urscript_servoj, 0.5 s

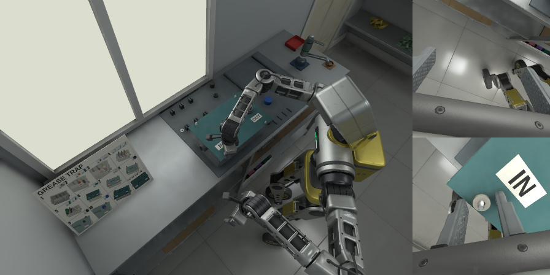R joints 94 10 -95 82 95 -86 51, 453 15 176, 0 0 -100, 37 -93 0, 36. L joints -13 112 20 124 111 -64 14, 382 291 263, 24 -19 -95, -43 -90 7, 110. Torso joints 468. Base. Camera 458 564 1219, 9 -50 -86, -98 -19 1
servoj([1.6463, 0.1705, -1.6622, 1.4366, 1.6564, -1.5021, 0.8833]) # right
rq_move(172) # right
servoj([-0.2352, 1.9540, 0.3460, 2.1588, 1.9300, -1.1253, 0.2407]) # left
rq_move(0) # left
set_torso([0.468])
set_base([0.000, 0.000, 0.0000])

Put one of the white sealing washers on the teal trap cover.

servoj([1.6986, 0.2641, -1.6208, 1.5542, 1.6954, -1.5563, 0.9100]) # right
servoj([-0.2341, 1.9545, 0.3463, 2.1602, 1.9299, -1.1255, 0.2423]) # left
set_base([0.000, 0.000, -0.0003])
